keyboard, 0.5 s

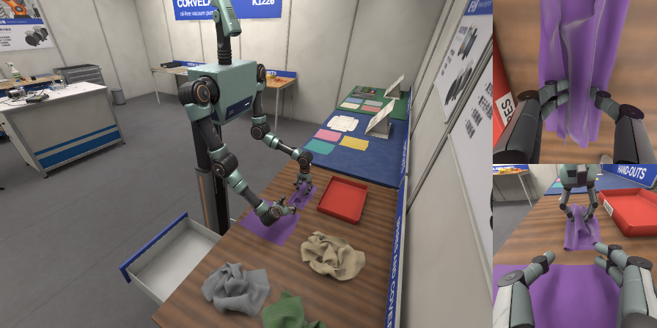R 213 856 897, 50 41 77, 84 0 -54, 59, tips 0 -39 146, 12 37 147, -12 38 147. L 339 894 1052, 6 100 -3, -84 7 54, 27, tips 0 29 146, 12 -15 148, -12 -16 147. Base. Camera 1716, -1 55 84, 100 2 0

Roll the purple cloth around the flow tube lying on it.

L> a2 r8 w1 x15
